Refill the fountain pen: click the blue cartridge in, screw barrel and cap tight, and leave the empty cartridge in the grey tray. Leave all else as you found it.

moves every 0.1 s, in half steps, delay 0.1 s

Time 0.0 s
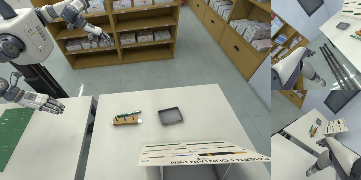C550 R377632341500600500600500503096t515488623i521606624m504606625r487607622l472604602e301521347 L430610439500600500400500497096t515512623i521394624m504394625r487393622l472396602e394570521

hold
R500496500 L500496500
R500486500e500486500 L500486500e500486500
R500474500e500474498 L500474500e500472500
R500462500e500462498 L500460500e500460500
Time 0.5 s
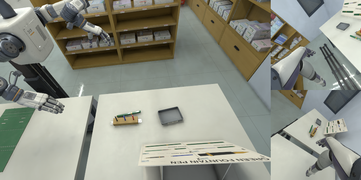C550 R377630341500600500600500503096t515488623i521606624m504606625r487607622l472604602e301520348 L430608439500600500400500497096t515512623i521394624m504394625r487393622l472396602e394569521

R500452500e501452506 L498452500e500456500
R500448500e500448508 L500448500e500452500
R500450500e499450506 L500450500e500452500
R500454500e499456502 L500454500e500456500
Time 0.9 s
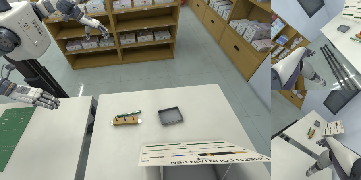C550 R377620341500600500600500503096t515488623i521606624m504606625r487607622l472604602e302510349 L430598439500600500400500497096t515512623i521394624m504394625r487393622l472396602e394560521

R500458500e500458502 L500458500e500460500
R500460500e500460498 L500462500e500460500
R500462500e501460498 L500462500e500458500
R500460500e500460498 L500460500e500458500
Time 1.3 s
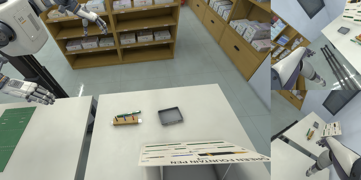C550 R377611341500600500600500503096t515488623i521606624m504606625r487607622l472604602e302501349 L430589439500600500400500497096t515512623i521394624m504394625r487393622l472396602e394551521

R500460500e500458500 L500458500e500460500
R500458500e500458500 L500458500e500460500
R500460500e500458498 L500460500e500460500
R500458500e500458498 L500458500e500458500
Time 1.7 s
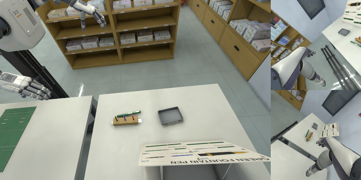C550 R377602341500600500600500503096t515488623i521606624m504606625r487607622l472604602e302493349 L430580439500600500400500497096t515512623i521394624m504394625r487393622l472396602e394542521

R500460500e500460498 L500460500e500458500
R500466500e500466492 L500466500e500462500
R500480500e499478488 L500480500e500474502
R500492500
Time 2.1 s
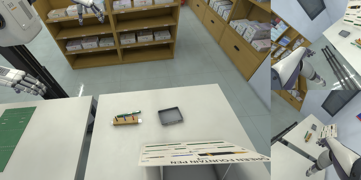C550 R377594341500600500600500503096t515488623i521606624m504606625r487607622l472604602e302484348 L430572439500600500400500497096t515512623i521394624m504394625r487393622l472396602e394534521

L502500500
hold
hold
hold
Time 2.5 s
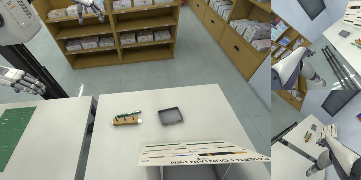C550 R377594341500600500600500503096t515488623i521606624m504606625r487607622l472604602e301483347 L430572439500600500400500497096t515512623i521394624m504394625r487393622l472396602e394532521

L498498500
B503500497
B507500493
B511500489
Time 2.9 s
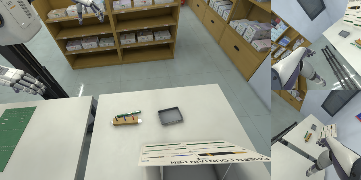C550 R377594341500600500600500503096t515488623i521606624m504606625r487607622l472604602e302483347 L430572438500600500400500498096t515512623i521394624m504394625r487393622l472396602e395532521

R504502499 B516500485
B521500480
B525501476
B529502472
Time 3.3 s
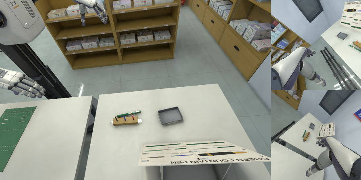C550 R378594337500600500600500498096t515488623i521606624m504606625r487607622l472604602e303483347 L437572432500600500400500502096t515512623i521394624m504394625r487393622l472396602e404532516

B533502469
B538503465
B542505461
B546506458
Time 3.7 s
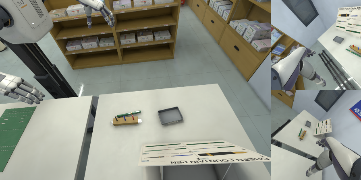C550 R381594331501600500599500488096t515488623i521606624m504606625r487607622l472604602e306483348 L448572420500600500401500512096t515512623i521394624m504394625r487393622l472396602e422532507

B550508455
B553511453
B558514449
B561517447
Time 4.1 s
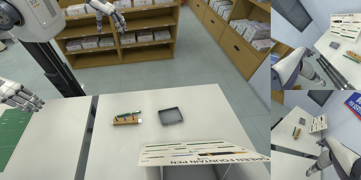C550 R385594324501600500597500475096t515488623i521606624m504606625r487607622l472604602e313483351 L463572403500600500403500525096t515512623i521394624m504394625r487393622l472396602e449532494

B563520445
B565523443
B566527441
B566531440
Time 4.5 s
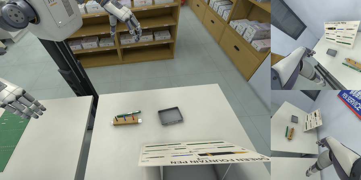C550 R390594319501600500591500459096t515488623i521606624m504606625r487607622l472604602e323483357 L481572384500600500409500541096t515512623i521394624m504394625r487393622l472396602e480532476

B566534440
B567538439
B564540440
B563544438
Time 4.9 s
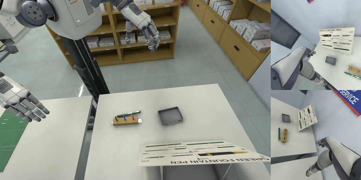C550 R396594319501600500583500444096t515488623i521606624m504606625r487607622l472604602e337483367 L497572366500600500418500557096t515512623i521394624m504394625r487393622l472396602e513532456

B559546439
B557548439
B553549441
B549550443
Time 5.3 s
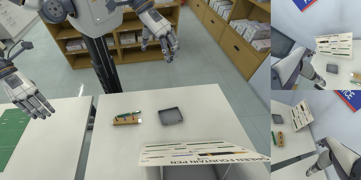C550 R403594323501600500571500430096t515488623i521606624m504606625r487607622l472604602e353483380 L510572351500600500429500571096t515512623i521394624m504394625r487393622l472396602e542532436

B546550444
B542550445
B537549447
B533547451
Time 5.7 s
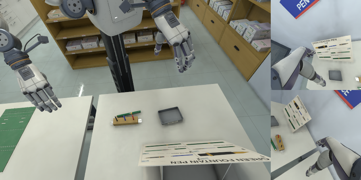C550 R408594330501600500558500419096t515488623i521606624m504606625r487607622l472604602e369483395 L519572340500600500442500581096t515512623i521394624m504394625r487393622l472396602e565532418

B529546453
B526544455
B523541457
B519537462
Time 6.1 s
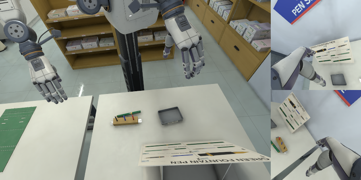C550 R413594340501600500547500412096t515488623i521606624m504606625r487607622l472604602e384483409 L524572334500600500454500589096t515512623i521394624m504394625r487393622l472396602e581532404

B516534465
B513530469
B511527472
B508523476
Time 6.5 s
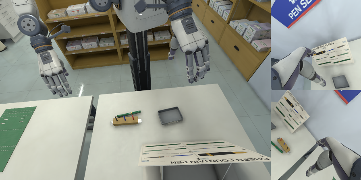C550 R416594348500600500538500407096t515488623i521606624m504606625r487607622l472604602e395483420 L526572331500600500463500593096t515512623i521394624m504394625r487393622l472396602e590532394

B506519481
B505515485
B504510489
B502506493
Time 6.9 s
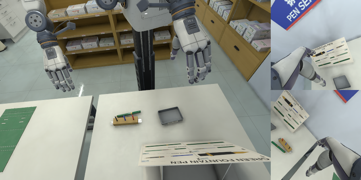C550 R418594353500600500532500405096t515488623i521606624m504606625r487607622l472604602e401483427 L527572331500600500468500595096t515512623i521394624m504394625r487393622l472396602e595532389

hold
hold
hold
hold
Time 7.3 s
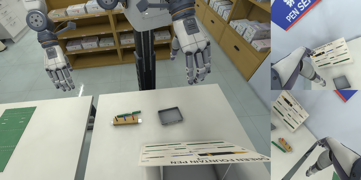C550 R418594354501600500532500405096t515488623i521606624m504606625r487607622l472604602e402483428 L527572330500600500469500595096t515512623i521394624m504394625r487393622l472396602e595532388

hold
hold
hold
Ri501500500r500489501l500498501
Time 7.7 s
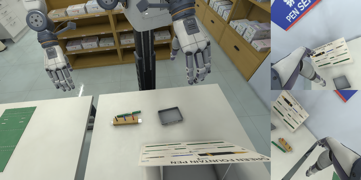C550 R418594354500600500532500405096t515488623i521606624m504606625r487607622l472604602e402483428 L527572330500600500469500595096t515512623i521394624m504394625r487393622l472396602e595532388

Ri502500500m501500500r500458494l502476507
Ri502500500m502500500r502437467l506446496
Rm502500500r503450448l507439468
Rl505462455
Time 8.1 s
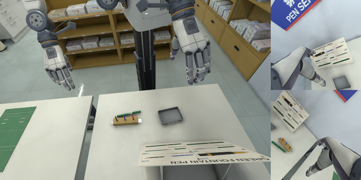C550 R418594354500600500532500405096t515488623i523605624m505606625r488550602l476562605e402483428 L527572330500600500469500595096t515512623i521394624m504394625r487393622l472396602e595532388

Rl501489465
Rl500500486
Rr500500495l501500495
Rl501501497 Lt507496501i500497499m500499500
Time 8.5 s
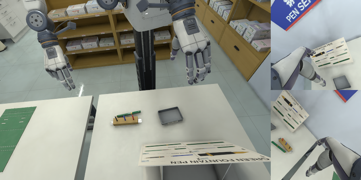C550 R418594354500600500532500405096t515488623i523606624m506606625r490540570l478538563e403483428 L527572330500600500469500595096t515512623i521394624m504394625r487393622l472396602e595532388

Rr500501497l500501497 Lt537474501i501491496m500491499r500496499
Rl500501499 Lt558443487i503475486m500478495r499487495l497496497
Lt550418467i505470479m500461483r497472485l494491493
Lt509413453i505473478m500465479r496470480l490484486
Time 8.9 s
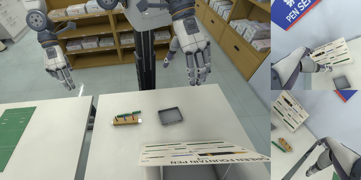C550 R418594354500600500532500405096t515488623i523606624m506606625r490540566l479539560e402483428 L527572330500600500469500595082t566474619i523378617m504377623r487384618l471395602e595532388

Lt485439464i503484485r496479484l491484485
Lt480469481i501495495m501492492l494492492
Li500507505m501499499r499498498
Lt500506507i497551520m500524517r501512510l499501501
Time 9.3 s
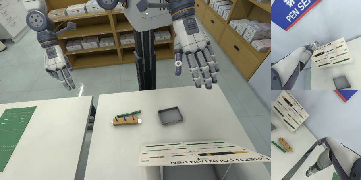C550 R418594354500600500532500405096t515488623i523606624m506606625r490540566l479539560e402483428 L527572330500600500469500595031t561399576i527360601m504348603r483358600l461381590e595532388

Lt496517516i495588498m500582518r504560521l503526514
Lt487527522i495582460m501606478r507598492l512567505
Lt475528518i497546448m501579442r506586449l517577471
Lt480520512r505542439l511550450
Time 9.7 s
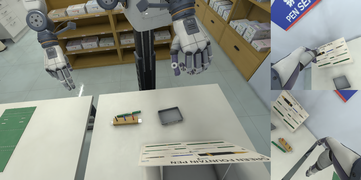C550 R418594354500600500532500405096t515488623i523606624m506606625r490540566l479539560e402483428 L527572330500600500469500595000t551420596i521455587m505448605r487442610l471432604e595532388

Lt489509503r501506464l507514463
Lt497504500i500500494m500500493
Lt499502501i500499496l500499495
Lt499519517
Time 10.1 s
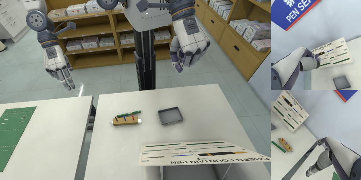C550 R418594354500600500532500405096t515488623i523606624m506606625r490540566l479539560e402483428 L527572330500600500469500595000t535434602i521459565m505460565r490463559l478464558e595532388

Lt502527517
Lt502523513
Lt502514506
hold
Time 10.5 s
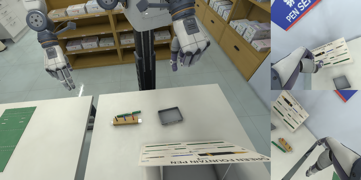C550 R418594354500600500532500405096t515488623i523606624m506606625r490540566l479539560e402483428 L527572330500600500469500595000t537459619i521458564m505460564r490463559l478463555e595532388

hold
hold
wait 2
R529500491502512465500t500506501i500491501m500493500e477522499 L522504513507486511500
R559500481503524427500t500512501i500485501m500488500e452550497 L545508524512470524500
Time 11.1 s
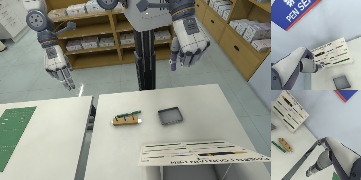C550 R418594354502600500531499405096t515488623i523605624m506606625r490540566l479539560e402483428 L527572331499600501468499595000t537463622i521458564m505460564r490463559l478463555e595532388

R570494473503528409500t500512501i501486500m500488500e433574504 L557512529515462529500
R564488468500528407500t500513500i501489500m500488500e427594512 L555516530517462527500
R555480464498530408500t500512500i500488500m500488500e426608518 L553518530516462525500
R546476460497534410500t500513500i500487500m500488500e434616516 L551520531516462525500
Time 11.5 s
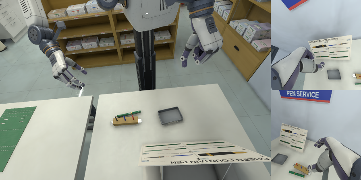C550 R435591347562578495506488401070t515504624i524587625m506590625r490540566l479539560e390497429 L538575337478597508446481582000t537463622i521458564m505460564r490463559l478463555e606538392

R535474459493536413500t500512500i500488500m500488500e447614511 L551522531516462525500
R525476457494538415500t500511500i500488500m500488500e460608497 L553524530516460523500
R513478454494542415500t500510500i500495500m500488500 L555526530518460522500
R501484452497544418500t500508500i500495500m500495500 L550526529517460520500
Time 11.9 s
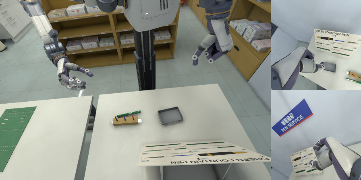C550 R442584338592526471473491404040t515518624i524571625m506575625r490541566l479539560e379521431 L548579344459591510430462561000t537463622i521458564m505460564r490463559l478463555e617545398

R489496453499550420500t500503500i500498500m500496500 L550530529517460520500
R481506457501554421500t500503500 L548530529517460520500
R476520461506558424500t500505499i499497499m500495499r500500499l500500499 L549532531517458519500
R473534465513562427500t500501500i500499500m500499500 L549530531517458519500
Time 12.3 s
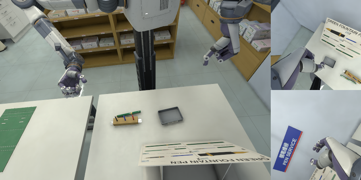C550 R439581327576475440442516420030t515524624i524568625m506569625r490541566l479539560e376536420 L557585350443582506423445533000t537463622i521458564m505460564r490463559l478463555e626551406

R475552473520564431500i500501500 L549532533517458519500
R479568482528562436500t500499500 L549532531516460517500
R488584493536564438500i500501500 L549534531518458516500
R498592500543562440500 L547536532518458516500t500501500
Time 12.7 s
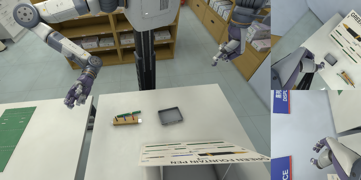C550 R432593321524463410431558457028t515525624i524569625m506568625r490540566l479539559e380549403 L567591356433574496426433502000t537463622i521458564m505460564r490463559l478463555e634557416

R515600513553558446500l500500501 L544536530518458514500
R530604523561554448500 L544536530518458514500
R547604534567546453500 L545536532520458514500
R560598543572540458500e544526444 L545536532520458514500
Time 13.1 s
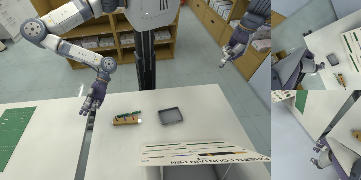C550 R434615324478501403452587512028t515526624i524569625m506568625r490540566l479539560e389559387 L577599362428568483438427471000t537463622i521458564m505460564r490463559l478463555e641562428

R570588553577530461500e544518450 L544536530520458514500
R580574557579522462500 L542538531519458512500
R587558563582512466500 L542538531519458512500
R593546568584504465500 L541538531519458512500
